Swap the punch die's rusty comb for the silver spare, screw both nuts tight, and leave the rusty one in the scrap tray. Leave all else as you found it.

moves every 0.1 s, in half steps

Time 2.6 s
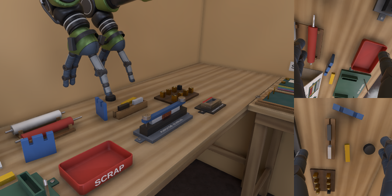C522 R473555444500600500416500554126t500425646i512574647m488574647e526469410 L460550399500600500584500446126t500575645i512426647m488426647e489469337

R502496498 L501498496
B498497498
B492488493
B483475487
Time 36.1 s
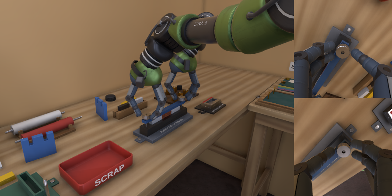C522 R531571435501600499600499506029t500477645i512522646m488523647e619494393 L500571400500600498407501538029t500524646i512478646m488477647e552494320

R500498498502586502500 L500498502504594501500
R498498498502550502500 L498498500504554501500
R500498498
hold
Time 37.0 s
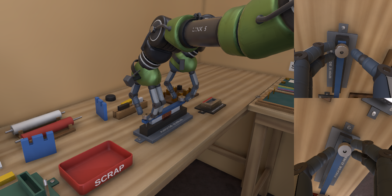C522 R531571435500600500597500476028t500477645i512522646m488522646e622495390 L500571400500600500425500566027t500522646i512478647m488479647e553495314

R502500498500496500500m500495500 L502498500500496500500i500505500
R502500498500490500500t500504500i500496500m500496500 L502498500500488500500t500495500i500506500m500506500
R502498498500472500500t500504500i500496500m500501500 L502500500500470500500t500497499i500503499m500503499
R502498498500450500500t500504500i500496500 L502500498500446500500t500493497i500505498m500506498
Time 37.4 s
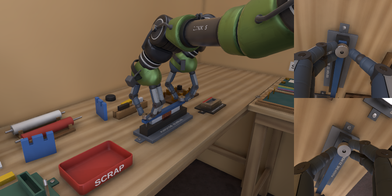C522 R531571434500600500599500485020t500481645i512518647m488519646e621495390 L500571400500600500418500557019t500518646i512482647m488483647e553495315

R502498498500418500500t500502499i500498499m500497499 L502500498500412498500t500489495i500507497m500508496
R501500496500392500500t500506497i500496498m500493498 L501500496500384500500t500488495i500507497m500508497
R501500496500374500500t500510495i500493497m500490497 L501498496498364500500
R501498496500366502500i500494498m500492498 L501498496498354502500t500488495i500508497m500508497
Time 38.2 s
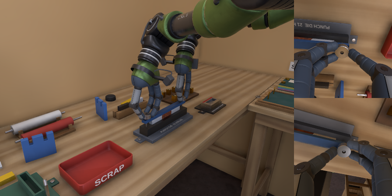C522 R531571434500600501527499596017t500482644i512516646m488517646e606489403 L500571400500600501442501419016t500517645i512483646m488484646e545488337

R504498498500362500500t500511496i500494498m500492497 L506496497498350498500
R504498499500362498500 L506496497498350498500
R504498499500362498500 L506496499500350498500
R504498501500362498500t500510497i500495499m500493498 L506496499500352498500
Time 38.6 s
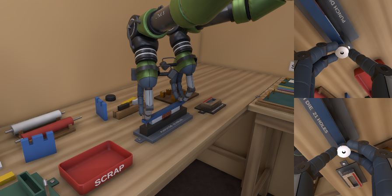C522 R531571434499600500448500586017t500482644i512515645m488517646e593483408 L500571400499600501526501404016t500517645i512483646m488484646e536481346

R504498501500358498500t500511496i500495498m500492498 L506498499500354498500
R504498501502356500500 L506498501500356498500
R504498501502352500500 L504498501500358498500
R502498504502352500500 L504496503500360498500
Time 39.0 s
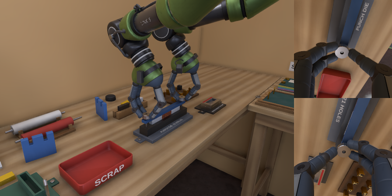C522 R532571434499600500402499518017t500482644i512515645m488517646e587481405 L501571400499600500590501456016t500517645i512483646m488484646e532481343

R501498504502350498500 L504498503502362498500
R501498504502350500500 L502498504502362500500
R501498504502350500500t500510497i500495499m500493498 L502498504502362500500
R498498502502350500500t500511496i500494498m500492497 L502498504500362500500
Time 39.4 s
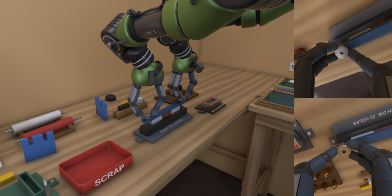C522 R532571434500600499424499435017t500482644i512516646m488517646e594486397 L501571400499600500593501536016t500517644i512483646m488484646e536487332

R498498502502350500500 L500498502502362500500
R498498502502350500500 L500498502502362500500
R498498500502352502500 L500498502502362500500
R498498500500352502500 L500498500502364500500
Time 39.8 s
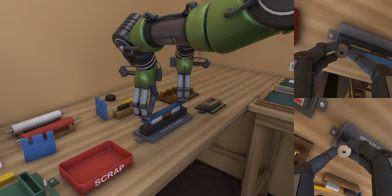C522 R532571435501600499502499400017t500483644i512516646m488517646e609492391 L501571401500600499538501593016t500517644i512483646m488484646e545493320

R498498500500360502500 L500498500502372500500
R498498498502370504500 L500498498502380502500
R498498498502396504500 L500498500502402502500
R498498500502436504500t500508498i500495499m500493498 L500498500502440502500
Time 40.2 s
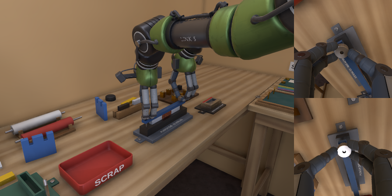C522 R531571435501600499568499427017t500483644i512516646m488517646e620495389 L500571401500600500472501596016t500517644i512483646m488484646e551495314

Rt500507498i500496499
R500498498502492502500t500508497i500495498m500492497
R500498498t500509497i500493498m500490497 L500498498500498500500
Rt500510496i500492497
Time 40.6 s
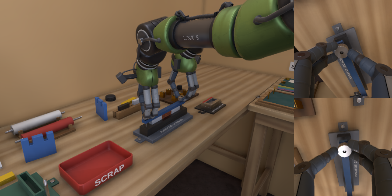C522 R531571435500600500573500432017t500483644i512517646m488518646e621495389 L500571401500600500466500594016t500517644i512483646m488484646e552495313

hold
Rm500490496
Rt500505498i500496499m500494498 L502498498t500494498i500505498m500505498
Rt500501500i500499500m500499500 Lt500499500i500501500m500501500
R500498500500512500500t500499500i500502500m500501500 L502498498500512500500t500501500i500499500m500499500
R500498500498534500500t500497500i500503500m500503500 L502498498500532500500t500502500i500497500m500497500
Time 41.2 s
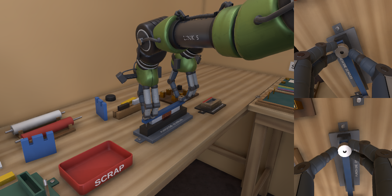C522 R531571435500600500571501430020t500482645i512518646m488520647e621495389 L500571401500600500469500595020t500519645i512482646m488483646e552495313

R502498498498566498500t500496500i500504500m500503500 L504496498500560500500t500503500i500496500m500496500
R502498498498598498500t500497500 L504496499500588500500
R504496499500622498500 L504496499500612500500i500499500
R502496502502638500500t500498500i500501500m500501500 L502498500502628500500
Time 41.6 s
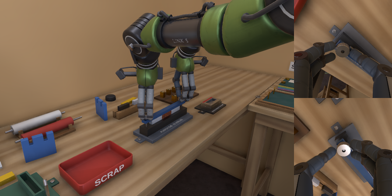C522 R531571435500600499521499402026t500479645i512521646m488522647e616494390 L501570400500600499521501598025t500521645i512478646m488479646e549494316

R502496502502646500500t500498501i500501500 L502496500502636500500t500501500m500499500
R502498500502650498500m500501500 L502496500502638498500t500502500i500499500m500498500
R504498499500650498500t500499501i500501500 L502496500500638498500
R506498497500650498500t500499500 L502496500500638498500t500502500
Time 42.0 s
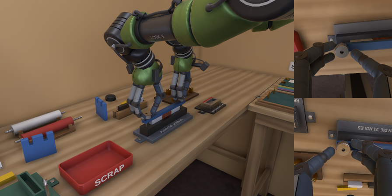C522 R531571435499600500438499421029t500477646i512522646m488523647e601489394 L501570400499600500585501552028t500523645i512478646m488478646e540491325

R506498497500650498500 L502498498500638500500
R506496497500650498500 L504498498500640500500
R506496497498652498500 L503496496498640498500
R504496498498652498500 L503496496498638498500
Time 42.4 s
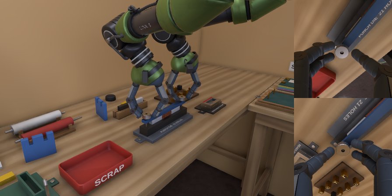C522 R531571434499600501400499498030t500476645i512523646m488523647e589483401 L501570400499600501596501472029t500524645i512478646m488477646e533484338

R504496498496650499500 L502496498498638500500
R502496498496646499500 L502498498500642500500
R503498496498644500500 L502496498500646500500
R501496496498642500500 L501496496498648500500
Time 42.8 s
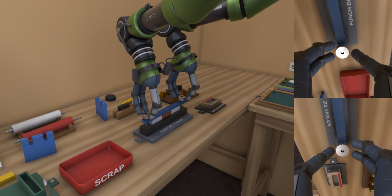C522 R531570434500600501434499575030t500476645i512523646m488523647e589481408 L501570400500600501543501410029t500524645i512478646m488477646e533480346

R501498496498640500500 L500496498498648500500
R502496498498640500500 L500498498498650500500
R502498498498640500500 L500498498498650500500
R500498498500638500500 L500498498500650502500
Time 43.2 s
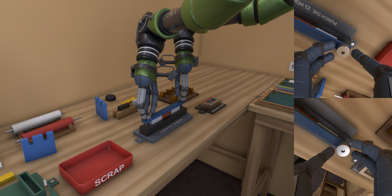C522 R531570434500600500511500599030t500476645i512523646m488523647e600486406 L500570400501600500458501409029t500524645i512478646m488477646e540484343

R500500498500638500500 L500500498500650502500
R500500498500638502500 L499500496500650502500
R502500498500640502500 L500500498500650502500
R500500500500638502500 L500500498502650502500
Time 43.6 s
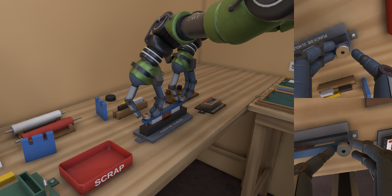C522 R531571434501600500580499559030t500476645i512523646m488523647e612492398 L500570400501600499403501476029t500524645i512478646m488477646e548491330

R500500500500636502500 L500500500502648502500
R500500500502626502500 L500500500502638502500
R500500498502618502500 L500500502502628502500
R500498500502586502500 L498498502504594501500
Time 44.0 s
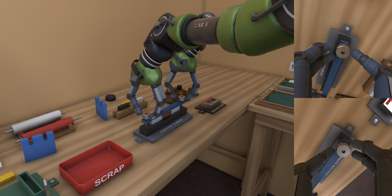C522 R531571434501600500599499489030t500476645i512523646m488523647e620495391 L500571400500600499416501554029t500524645i512478646m488477646e552494317

R498498498500550502500 L498498500504554501500
R500498498500518502500
hold
hold
Rt500501500i500499500m500498500 L502498498500498498500t500499500i500501500m500501500
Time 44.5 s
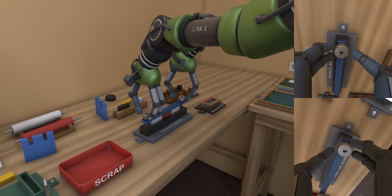C522 R531571434500600500597500476030t500476645i512523646m488523647e622495390 L500570401500600500425500566029t500524645i512478646m488477646e553495314

Rt500505500i500496500m500495500 Lt500496500i500504500m500505500
R502498498500496500500m500495500 L502498498500494500500
R502498498500490500500t500505500i500496500m500495500 L502500500500490500500t500496500i500504500m500505500
R502498500500472500500t500505500i500495500m500495500 L502500500500470500500t500496500i500504500m500505500
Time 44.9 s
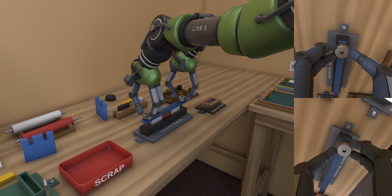C522 R531571434500600500598500478021t500481645i512519646m488519647e622495390 L500570400500600500423500564022t500520645i512481646m488481647e553495315

R500498500500450500500t500501500i500498500m500499500 L502498498500446500500t500496500i500504500m500501500
R502500498500418500500t500504498i500497499m500496498 L502498498500410500500t500499500i500501500m500502500
R502500498500392500500t500509496i500494498m500492497 L502500498500384500500t500494498i500504499m500505498
R502500498500374500500t500513495i500492497m500490496 L500498498500364500500t500489496i500506498m500508497
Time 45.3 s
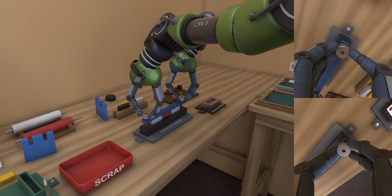C522 R531571434501600500598499518018t500482645i512517646m488516646e619494393 L500570400501600500403501524019t500519645i512483646m488483647e552494319

R500498498500366502500 L502498498498354502500t500488495i500507497m500509497
R502498498500362502500 L502498498498350502500t500487495i500508497m500510497
R502498500498360500500 L504498498498350500500
R502498500498360500500i500493497m500491497 L504498498498352500500
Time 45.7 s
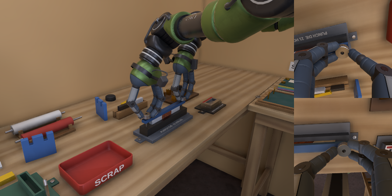C522 R531571434500600501555499583017t500483645i512516646m488516646e609491400 L500571400500600501419501442017t500518645i512484646m488484646e547489333

R502498500498360498500 L504496498498352498500
R502498500500362498500 L504496498498352498500
R502498500500362498500 L504498498500350498500
R502498500500362498500 L504498498500350500500
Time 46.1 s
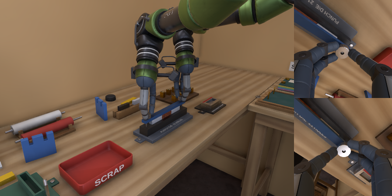C522 R531571434499600501477499597016t500483645i512516645m488516646e596485407 L500571400500600501493501400017t500518645i512484646m488484646e538482345

R502496502500360498500 L506498499498350500500
R502498502500358498500 L504496499498354498500
R502498502502354500500 L504498499500356498500
R502498502502352500500 L504498499502360498500
